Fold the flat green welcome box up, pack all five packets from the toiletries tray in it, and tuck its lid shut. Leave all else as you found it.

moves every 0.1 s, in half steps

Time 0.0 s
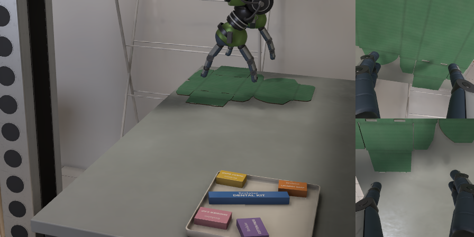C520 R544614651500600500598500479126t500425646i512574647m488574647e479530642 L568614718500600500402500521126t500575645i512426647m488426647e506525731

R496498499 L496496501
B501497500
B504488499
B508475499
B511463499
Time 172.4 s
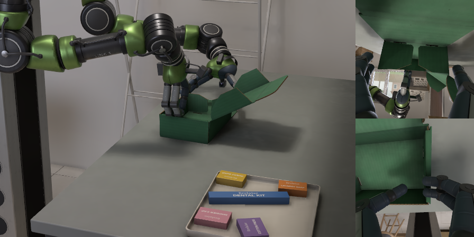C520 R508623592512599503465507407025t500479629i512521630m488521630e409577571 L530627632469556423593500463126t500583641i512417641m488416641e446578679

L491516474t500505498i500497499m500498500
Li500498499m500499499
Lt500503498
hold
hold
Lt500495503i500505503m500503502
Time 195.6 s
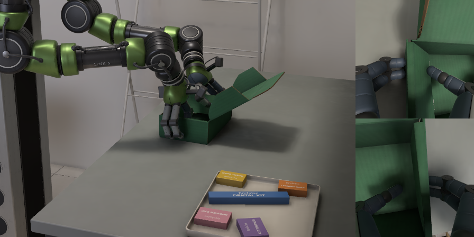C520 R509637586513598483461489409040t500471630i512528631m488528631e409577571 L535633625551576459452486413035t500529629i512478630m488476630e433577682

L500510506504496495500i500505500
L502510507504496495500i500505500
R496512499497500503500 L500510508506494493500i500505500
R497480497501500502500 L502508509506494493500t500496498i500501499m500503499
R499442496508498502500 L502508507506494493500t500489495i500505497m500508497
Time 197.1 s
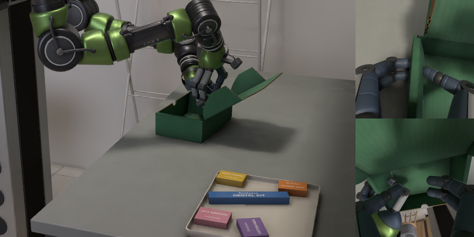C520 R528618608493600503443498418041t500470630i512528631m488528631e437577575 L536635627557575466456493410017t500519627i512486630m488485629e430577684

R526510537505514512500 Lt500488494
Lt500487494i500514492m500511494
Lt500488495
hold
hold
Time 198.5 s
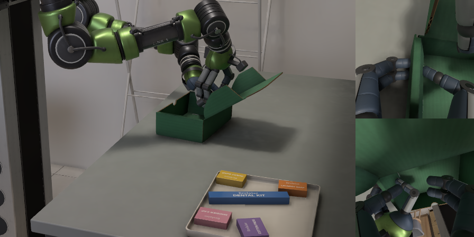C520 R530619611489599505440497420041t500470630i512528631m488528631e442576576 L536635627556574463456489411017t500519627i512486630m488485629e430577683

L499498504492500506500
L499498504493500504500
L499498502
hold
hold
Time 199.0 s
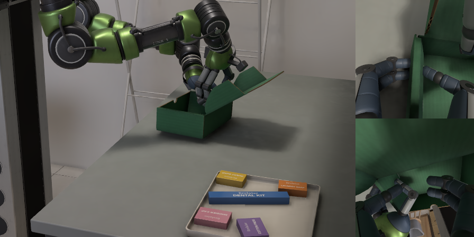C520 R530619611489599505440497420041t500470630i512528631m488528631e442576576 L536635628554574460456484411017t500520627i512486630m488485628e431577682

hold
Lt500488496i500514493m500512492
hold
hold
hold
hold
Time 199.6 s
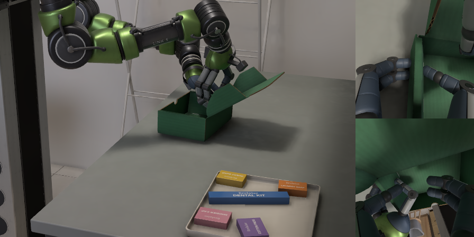C520 R530619611489599505440497420041t500470630i512528631m488528631e442576576 L536635628554574460456484411017t500520629i512487630m488486628e431577682

L496500501
hold
hold
hold
Lt500493497i500507496m500506496
Lt500500499i500501500m500501500
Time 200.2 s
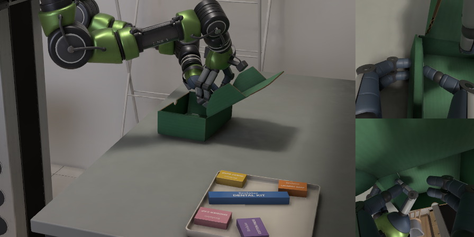C520 R530619611489599505440497420041t500470630i512528631m488528631e442576576 L536635628554574460456484411017t500520629i512487630m488486628e431577682

Lt500502500i500499500m500499500
Lt500502500i500497500m500497500
hold
hold
L498500499505500497500
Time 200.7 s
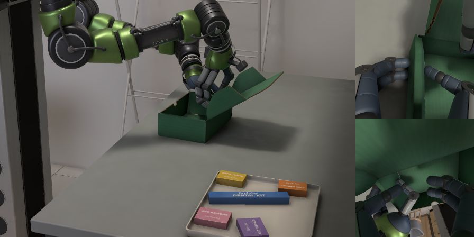C520 R530619611489599505440497420041t500470630i512528631m488528631e442576576 L536635628554574460456484411023t500523629i512484631m488483629e431577682

L496500499517500493500
L496500499529500488500
L495498496536500486500
L495498496536500484500
L495498496536500484500
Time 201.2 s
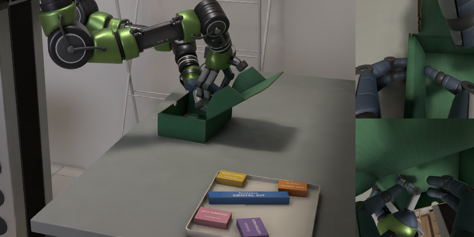C520 R530619611489599505440497420041t500470630i512528631m488528631e442576576 L535635628560576475456506410024t500523629i512483631m488483629e429576685

L496498499529500486500i500502499
hold
Li500503499
hold
Li500504498
Lt500499499
Lt500501500i500502499m500503502
L499498502i500501499
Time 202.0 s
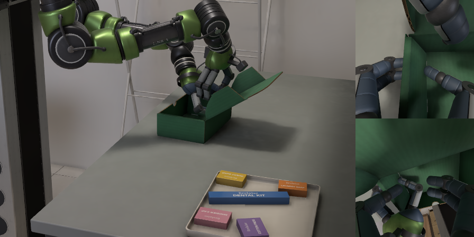C520 R530619611489599505440497420041t500470630i512528631m488528631e442576576 L535635628565575485457520412024t500524629i512483631m488483629e429576687

L501498504
L502498507m500504500
L502500507m500505500
L500500506m500505500
L501500504t500497499i500503499m500501499
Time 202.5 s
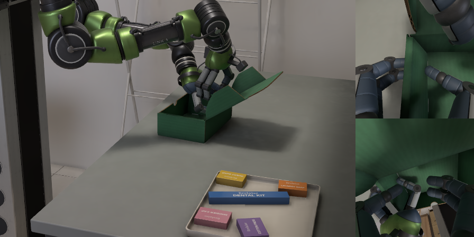C520 R530619611489599505440497420041t500470630i512528631m488528631e442576576 L536635629565574485457520412023t500525629i512483631m488488631e429576687

Lt500490495i500507496m500505496
Lt500484491i500511494m500509494
Lt500483491i500512494m500511494
Lm500511494
Lt500487494i500511495m500510495
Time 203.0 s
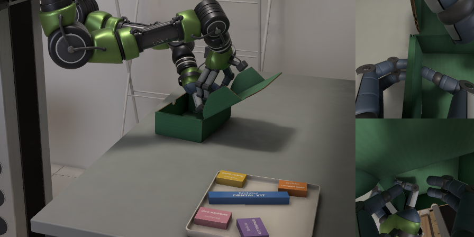C520 R530619611489599505440497420041t500470630i512528631m488528631e442576576 L536635629565575485457520412006t500515624i512490627m488493627e429576687

Lt500493498i500508498m500507498
Lt500497501i500505500m500505500
Lt500496500m500506499
Lt500494498i500506498
Lt500493497i500507497m500507497
R496498505499502502500 Lt500496499i500503499m500504499
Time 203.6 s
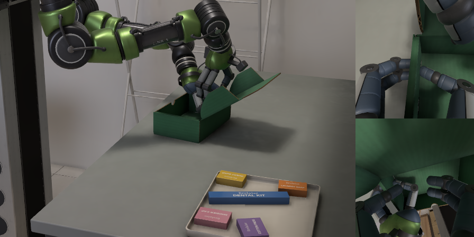C520 R530619611489599505440497420041t500470630i512528631m488528631e442576576 L536635629565574485457520412005t500515626i512492629m488495629e429576687

R492498519500504508500 Lt500501500i500499500m500500499
R495496532497506516500 Lm500499500
R499496537496506520500 Lm500499499
R508498538496506522500
R515502534496506522500
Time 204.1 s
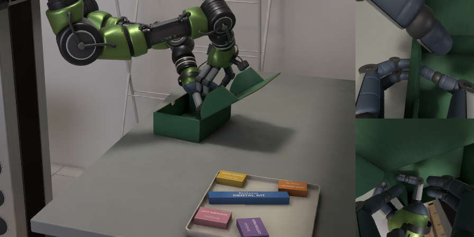C520 R530619617478598503437489423041t500470630i512528631m488528631e448574579 L536635629565574485457520412008t500517627i512490629m488493629e429576687

R515506525495504517500
R512514514
R505518506
R499518502 Li500500499
R498514501 Lt500499499m500501499
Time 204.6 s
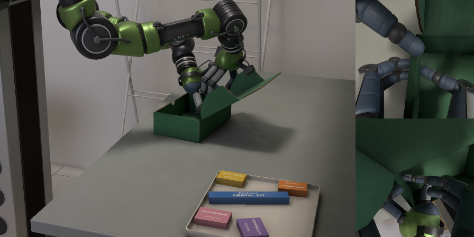C520 R532622621471596502437482424040t500471629i512528631m488528631e455571582 L536635629565574485457520412008t500517627i512490629m488493629e429576687

R496516499 Li500501499
R496518499
R494522498t500497502 Lm500502499
R495522496
Rt500494504
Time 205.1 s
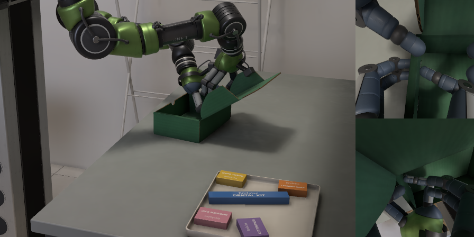C520 R533623622472596503437484424035t500476626i512528631m488528631e455571582 L536635629565574485457520412008t500516626i512490629m488493629e429576687

Rt500492505
Rt500491506
Rt500490507
Rt500489507 Li500502499
Rt500488507
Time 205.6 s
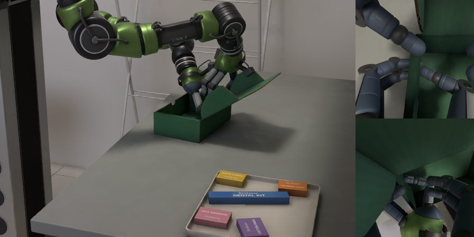C520 R533623621473596503437485424036t500475628i512528631m488528631e455571582 L536635629565574485457520412008t500516626i512490629m488493629e429576687

Rt500487507
Rt500486507
Rt500486506 Lt500510501i500489499m500489499
R494524498t500485506 Lt500517502i500483500m500480500
Rt500485506 Lt500513502i500482500m500480500
Lt500504502i500491502m500489502
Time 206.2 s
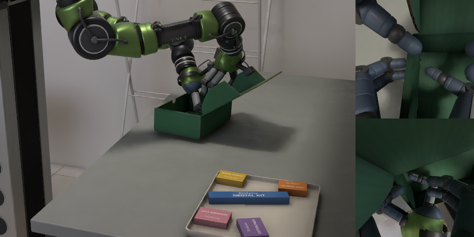C520 R533623622473596504437485424038t500473629i512528631m488528631e454571582 L536635629565574485457520412031t500527628i512479629m488481629e429576687

Rt500486506 L493492504497498503500t500498501
R493526496496500507500t500486506 L478476512491498508500t500497501i500501501m500500501
Rt500493502 L460466521486496512500
Rt500497501 L453454526483494516500t500499500m500501500
R494490498t500499500 L452446527484498518500t500500501
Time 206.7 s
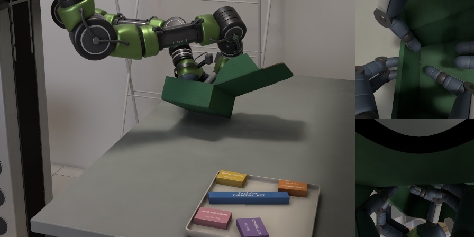C520 R533626621471596503437483424049t500462634i512528631m488528631e454572582 L531630632560577481458510410038t500527629i512471632m488474630e423575687

R490472497t500502499 L460438530489506524500i500504498
R487458488499498498500t500505498 L480438538491508531500t500501500i500502499
R478454475498496491500t500508497 L512440552495506538500i500501500
R462462453497494480500t500507497 L542446561498500541500
R443474433497490470500 L565452561503496540500
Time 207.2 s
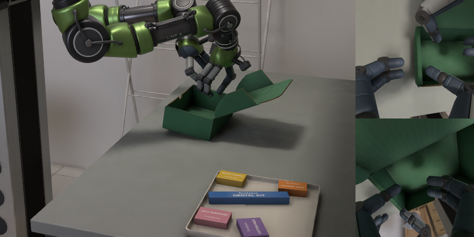C520 R530619618474597501438485423044t500467631i512528631m488528631e449574580 L527618640543586473454495411036t500527629i512474630m488474630e428576681

R427488416496486463500 L581458549507494540500
R419498409496480465500t500501499 L594462528509492538500
R417506406493478467500 L583470510510492530500
R417510406492476471500 L550482500507496517500
R423524416488480476500
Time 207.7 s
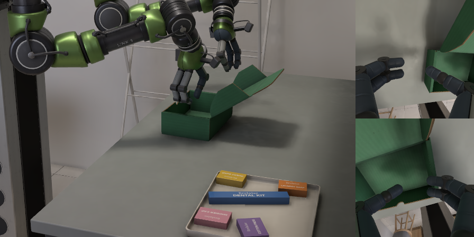C520 R513618597503600496447498415040t500471629i512528631m488528631e418578571 L545610648518596479462487409036t500527629i512474630m488474630e458577679

R434544434486484483500 L500498500502500501500
R452570457479490492500
R471592479475496499500
R487592494479500502500
R496576501487502502500
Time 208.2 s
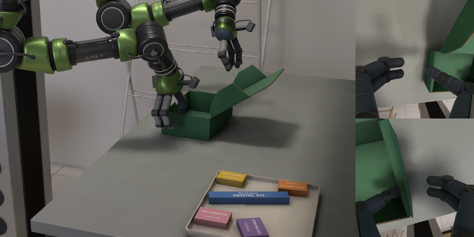C520 R504631588510598484454491412040t500471629i512528631m488528631e405577569 L545610648517596480462488408036t500527629i512474630m488474630e459577679

R499548502
R498522501
Rt500498502
Rt500497503
Rt500496504
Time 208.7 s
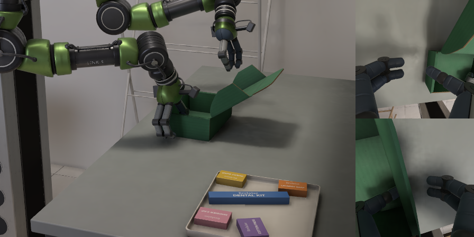C520 R504638588511598481453488413037t500474627i512528631m488528631e405577569 L545610648517596480462488408036t500527629i512474630m488474630e458577679

Rt500495505
Lt500502502i500498502m500498502
Rt500494505 Lt500512511i500488511m500488511
Rt500493505 Lt500529517i500470517m500471517
Rt500492505 Lt500540514i500463514m500464514
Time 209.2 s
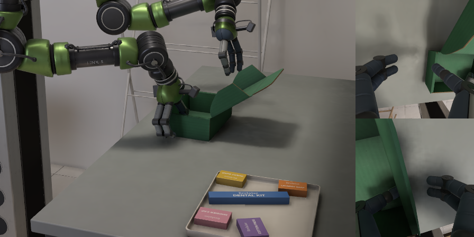C520 R504637588511598482453489413037t500474628i512528631m488528631e405577569 L545610648517596480462488408076t500547644i512454645m488454645e458577679

Lt500533506i500469506m500469506
Rt500491505 Lt500519500
Lt500508499i500490499m500489499
Rt500490506 Li500494499m500494499
hold
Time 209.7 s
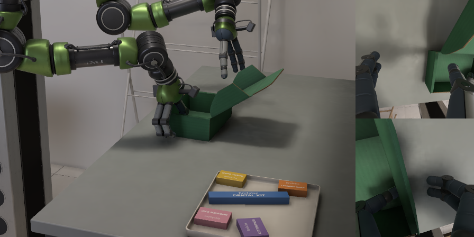C520 R504637588511598482453489413038t500473628i512528631m488528631e405577569 L545610648517596480462488408126t500575646i512427647m488427647e458577679

Rt500489506 L523492494499500502500t500492500i500509500m500509500
L566482488498500506500t500494501i500503501m500502501
Rt500489505 L606472481497500510500t500489504i500508503m500508503
Rt500489505 L627466480497498511500t500498499i500503499m500503499
Rt500488505 L630466476497498511500t500500498i500502499m500502499
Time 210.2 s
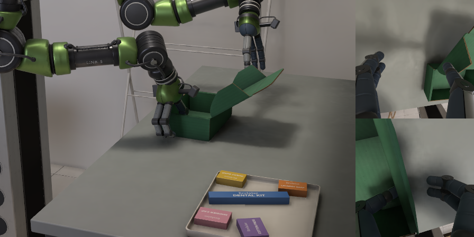C520 R504637588511598482453489413038t500473629i512528631m488528631e405577569 L563605645511597478463484408113t500565648i512435648m488435648e476573678

L628464471497498511500m500499498
L612464452503500505500t500499499i500502499m500502499
Rt500487505 L590466423511498493500t500494502i500505501m500505501
L559470394520498483500t500481503i500514502m500514502
Rt500486505 L530472378523498478500t500497500i500502500m500502500
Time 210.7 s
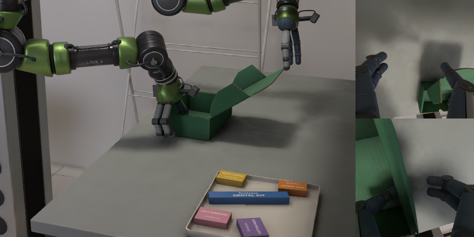C520 R504637588511598482453489412038t500473629i512528631m488528631e405577569 L585598630513598485464490407097t500556648i512442648m488442648e500561671

L500474373526498476500t500490501i500508501m500508501
L473478375526496476500t500509497i500494498m500494498
Rt500486505 L452482381525494478500
L445488390527492481500
L446492407530490482500t500504499
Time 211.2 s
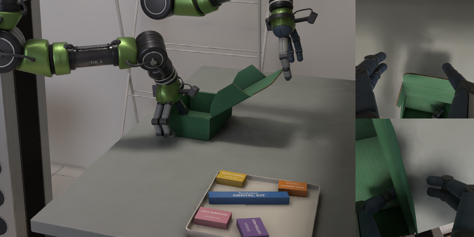C520 R504637588511598482453489412039t500472629i512528631m488528631e405577569 L579594606527596504467513406107t500563646i512439647m488438647e495561656

Rt500486504 L448500428534486485500
Rt500485504 L456502453522478490500
L462504480501472496500
Rt500486505 L469504499481466501500
L470504510472464502500
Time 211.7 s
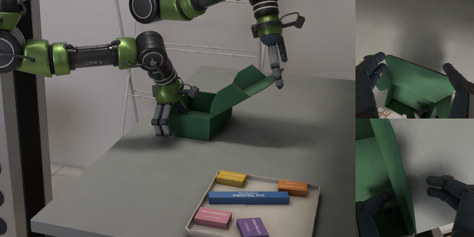C520 R504637588511598482453489412040t500471629i512528631m488528631e405577569 L569595596530594518488522403110t500564645i512438646m488438647e488563650

L471502512468464501500
L469502512468466501500
L470502510468466501500
L470504510468464501500
Rt500486506 L472504510468464501500
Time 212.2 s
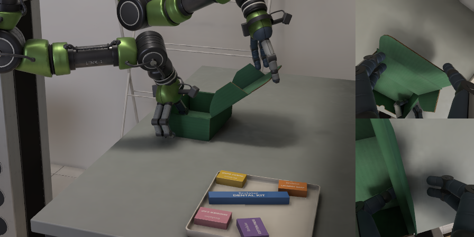C520 R504637588511598482453489412040t500471629i512528631m488528631e405577569 L563595597527596504513501401110t500564645i512438646m488437646e479570658

L472504510470464502500
L480506511471478500500
L493510510471502498500
L503514511472524496500
L507518512474536496500t500499501
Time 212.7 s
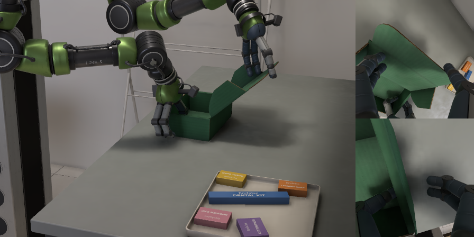C520 R504637588511598482453489412040t500471629i512528631m488528631e405577569 L560597599527595482519476405112t500566645i512437646m488437646e470574666

L502520513477538493500t500498501
L494524513480534482500
L487526515484528470500t500495501
L481528515487522461500t500494502
L475528515492516456500t500493502
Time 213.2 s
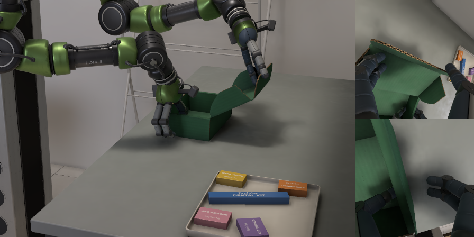C520 R504637588511598482453489412040t500471629i512528631m488528631e405577569 L559600600536586464496463407114t500568644i512437646m488437646e463576672

L472526517497512453500t500492502
L470524516502508452500t500491502
Rt500486506 L471522514504504453500
L481514509505498468500t500492501
L496502501506488495500t500493501
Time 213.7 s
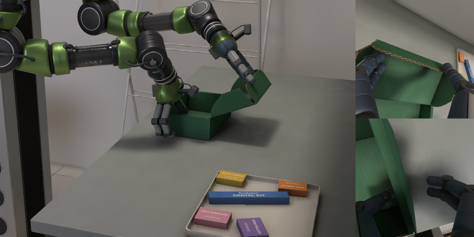C520 R504637588511598482453489412041t500470630i512528631m488528631e405577569 L554604603561570463481467407108t500563646i512437646m488437646e447578679

L511490493504480520500
L517484486503476532500t500496501
L517482486500474534500t500498501
Rt500487505 L513478485499470531500
L509476484498466529500t500501500
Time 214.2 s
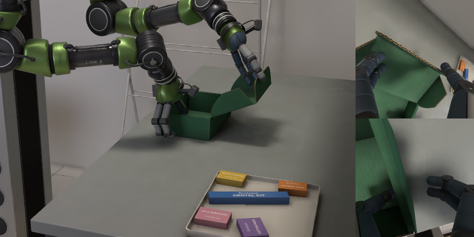C520 R504637588511598482453489412040t500471630i512528631m488528631e405577569 L557601601550583475508466406105t500560647i512437646m488437646e454578675

L507474483496464528500
L507474483497466524500t500502499
L508474486499472523500t500503499
L507474492506488514500t500503499
L506476500516508503500
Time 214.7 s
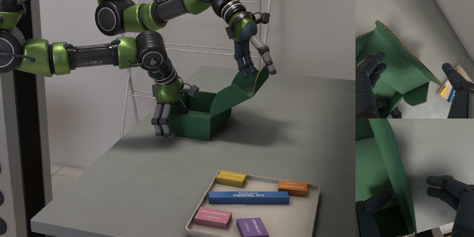C520 R504637588511598482453490412040t500471630i512528631m488528631e405577569 L558595598540590484531470410109t500563645i512437646m488437646e461576669

L506474508523524492500
L505476510526532489500t500501500
L505474512527534487500
Rt500488504 L503476511525534487500
L494478515522532488500
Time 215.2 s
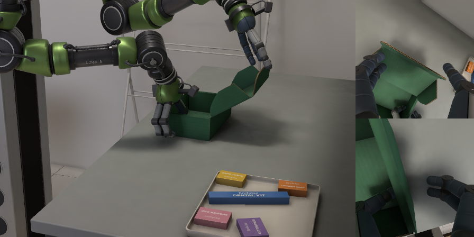C520 R504637588511598482453490412040t500471630i512528631m488528631e405577569 L559590600545589491509486401110t500564645i512437646m488437646e466575667

L480482519518526489500
L454488528510518488500
L423496535499510489500
L421500533494504492500
L449502522
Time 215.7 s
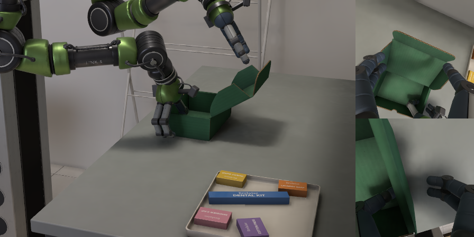C520 R504637588511598482453489412040t500471629i512528631m488528631e405577569 L546587606552585490495491401110t500564645i512437646m488437646e455577673

hold
L499502502
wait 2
L500500500
hold
L502500501
hold
Rt500489505
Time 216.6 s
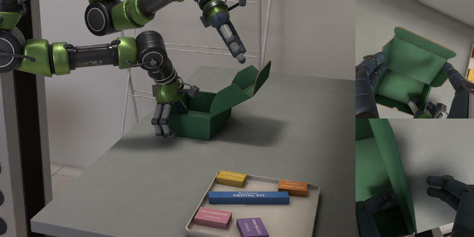C520 R504637588511598482453489412040t500471629i512528631m488528631e405577569 L545588607552585489495491401110t500564645i512437646m488437646e453578675

hold
hold
R503490503503494503500 L515506542504500501500
R510464509510486503500 L529510586507502504500
R517440513516482503500 L535510619509502505500
R518422516516482501500t500504498 L531508628509504505500
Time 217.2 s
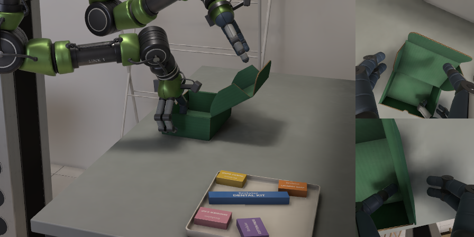C520 R506632589511599488459494409050t500461634i512528631m488528631e406577570 L550589618550586492494494400110t500564645i512437646m488437646e452578676

R507414512511484493500t500509496 L522506630509504505500
R500408508503490484500t500509496 L514504629507506504500
R511412491498494479500 L507502629507506504500
R536420471498498479500t500503499 L501500630506508502500
R564430448497498482500 L492498631504510501500
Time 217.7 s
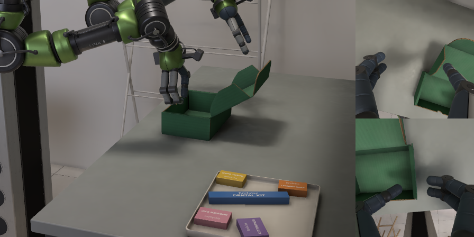C520 R508615590521598493466501406041t500470630i512528631m488528631e407577571 L553590644548588493490498401110t500564645i512437646m488437646e451578679

R578438434498498487500 L486496630502512499500
R582442422498498491500 L478494629499512496500
R577442417498498491500 L472492621499512496500
R569438410497498491500 L475492582499508496500
R561436408497498491500 L484494539
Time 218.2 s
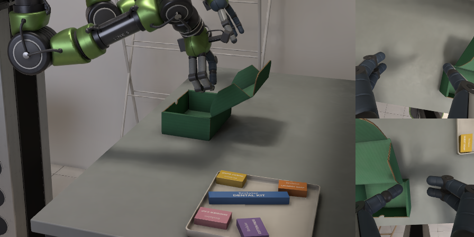C520 R527599572531595493468503405040t500471630i512528631m488528631e425578571 L549589674549586488480498402110t500564645i512437646m488437646e449578680

R554436403497498491500
R549436400495498490500
R544434396493496489500
R537432396493496489500
R529430396493496489500
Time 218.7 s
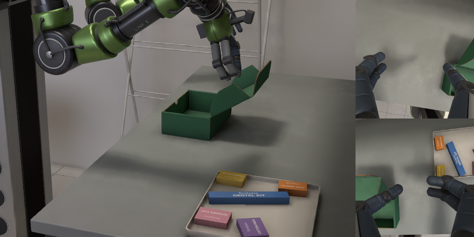C520 R539585550538592490471502404040t500471630i512528631m488528631e441576564 L548589675549586488480498402110t500564645i512437646m488437646e449578680

R522434400493496489500
R510454430
R504478466
hold
hold
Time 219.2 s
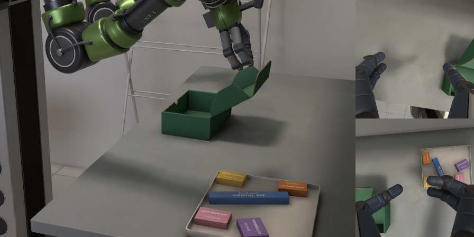C520 R542576536543590489472501404040t500471630i512528631m488528631e449573558 L548588675549586488480498402110t500564645i512437646m488437646e449578680

hold
R498498501
hold
R498498501 L498498501
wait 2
B500496500
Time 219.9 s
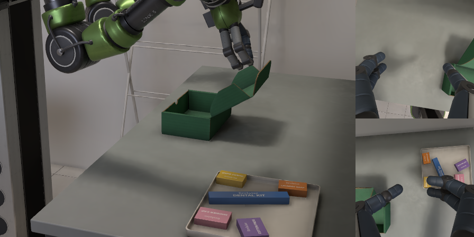C520 R542576536543590488472501404040t500471630i512528631m488528631e449573558 L548588675549586488480498402110t500564645i512437646m488437646e449578680

B498486500
B497471500
B495457500
B494448499
B494444499
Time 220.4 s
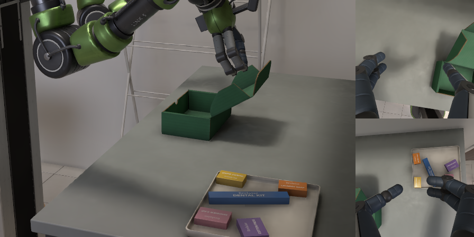C520 R538576524543590488472500404040t500471630i512528631m488528631e443573542 L544589663549586488480498402110t500564645i512437646m488437646e443578664

B495445500
B495451500
B496462500
B497476500
B499490500
